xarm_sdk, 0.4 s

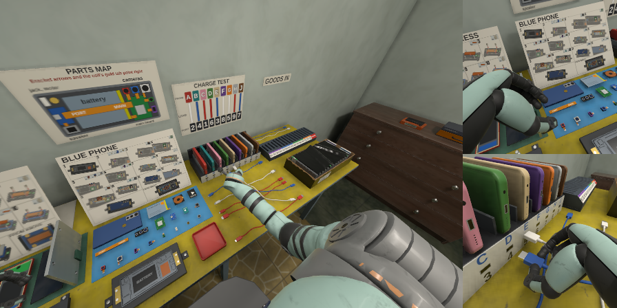R 554 -371 822, 62 7 -78, 14 -99 2, 5, tips 16 26 91, 15 50 92, 5 38 53. L 377 283 1017, 2 -57 -82, -100 -3 0, 23, tips 13 -21 105, 18 -57 106, 4 -57 105. Base. Head -33 38. Camera 93 -46 1458, 63 -43 -65, -54 -84 3
right.set_servo_cartesian([554.0, -370.6, 822.5, 178.2, -38.7, 9.4])
right.set_gripper_position(54)
right.move_thumb(15.6, 26.1, 90.6)
right.move_index(15.0, 50.1, 91.9)
right.move_middle(5.3, 37.6, 52.8)
left.set_servo_cartesian([377.3, 282.9, 1016.5, 180.0, -35.0, -88.0])
left.set_gripper_position(248)
left.move_thumb(12.7, -21.2, 104.7)
left.move_index(17.7, -57.1, 105.6)
left.move_middle(3.6, -57.5, 105.3)
base.move(0.0, 0.0, 0.0)
head.move(-33.0, 38.0)

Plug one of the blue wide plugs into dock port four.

right.set_servo_cartesian([564.7, -371.1, 819.4, 177.8, -38.8, 9.3])
right.set_gripper_position(0)
right.move_thumb(15.6, 36.1, 85.6)
right.move_index(17.5, 40.1, 85.9)
right.move_middle(5.4, 38.6, 51.8)
left.set_servo_cartesian([377.2, 283.0, 1016.5, 179.9, -34.9, -88.0])
left.move_thumb(12.9, -21.2, 104.7)
left.move_index(17.6, -57.3, 105.6)
left.move_middle(3.6, -57.7, 105.4)
base.move(-0.1, 0.0, 0.0)
head.move(-32.9, 38.0)
